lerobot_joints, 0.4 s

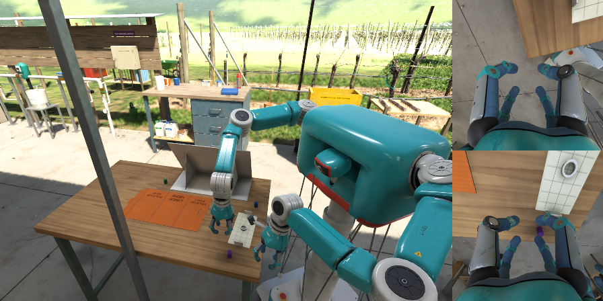R joints 90 24 -100 69 101 -65 -47, 516 -72 90, 0 0 -100, -28 96 0, 39, tips 0 -27 123, 26 0 123, 0 26 123, -27 0 123. L joints 63 37 -69 110 -121 89 -12, 425 110 103, 21 -1 -98, -9 -100 -1, 47, tips 0 30 124, 30 0 123, 0 -30 123, -30 0 123. Torso joints 490. Base. Camera 713 516 762, -30 -83 -48, -94 35 -1
{"right_j1.pos": 89.6, "right_j2.pos": 23.8, "right_j3.pos": -99.7, "right_j4.pos": 68.8, "right_j5.pos": 101.1, "right_j6.pos": -65.2, "right_j7.pos": -46.7, "right_grip.pos": 31, "right_thumb_x.pos": 0.0, "right_thumb_y.pos": -26.6, "right_thumb_z.pos": 123.0, "right_index_x.pos": 26.4, "right_index_y.pos": 0.0, "right_index_z.pos": 123.4, "right_middle_x.pos": 0.0, "right_middle_y.pos": 26.2, "right_middle_z.pos": 123.1, "right_ring_x.pos": -26.6, "right_ring_y.pos": 0.0, "right_ring_z.pos": 123.0, "left_j1.pos": 63.1, "left_j2.pos": 37.2, "left_j3.pos": -69.0, "left_j4.pos": 110.3, "left_j5.pos": -121.4, "left_j6.pos": 88.8, "left_j7.pos": -12.5, "left_grip.pos": 37, "left_thumb_x.pos": 0.0, "left_thumb_y.pos": 30.5, "left_thumb_z.pos": 123.5, "left_index_x.pos": 29.7, "left_index_y.pos": 0.0, "left_index_z.pos": 123.1, "left_middle_x.pos": 0.0, "left_middle_y.pos": -29.8, "left_middle_z.pos": 123.2, "left_ring_x.pos": -29.9, "left_ring_y.pos": 0.0, "left_ring_z.pos": 123.2, "t1.pos": 490.3, "forward.pos": 0.0, "left.pos": 0.0, "turn_left.pos": 0.0}

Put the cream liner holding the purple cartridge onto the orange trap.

{"right_j1.pos": 87.9, "right_j2.pos": 12.4, "right_j3.pos": -98.3, "right_j4.pos": 56.5, "right_j5.pos": 100.6, "right_j6.pos": -66.8, "right_j7.pos": -70.2, "right_grip.pos": 32, "right_thumb_x.pos": 0.0, "right_thumb_y.pos": -26.8, "right_thumb_z.pos": 123.0, "right_index_x.pos": 27.0, "right_index_y.pos": 0.0, "right_index_z.pos": 123.6, "right_middle_x.pos": 0.0, "right_middle_y.pos": 26.0, "right_middle_z.pos": 123.1, "right_ring_x.pos": -26.8, "right_ring_y.pos": 0.0, "right_ring_z.pos": 123.1, "left_j1.pos": 58.5, "left_j2.pos": 41.5, "left_j3.pos": -60.7, "left_j4.pos": 113.2, "left_j5.pos": -111.8, "left_j6.pos": 96.9, "left_j7.pos": 14.5, "left_grip.pos": 37, "left_thumb_x.pos": 0.0, "left_thumb_y.pos": 31.1, "left_thumb_z.pos": 123.5, "left_index_x.pos": 29.8, "left_index_y.pos": 0.0, "left_index_z.pos": 123.0, "left_middle_x.pos": 0.0, "left_middle_y.pos": -29.9, "left_middle_z.pos": 123.2, "left_ring_x.pos": -30.3, "left_ring_y.pos": 0.0, "left_ring_z.pos": 123.2, "t1.pos": 489.1, "forward.pos": 0.0, "left.pos": 0.0, "turn_left.pos": 0.0}
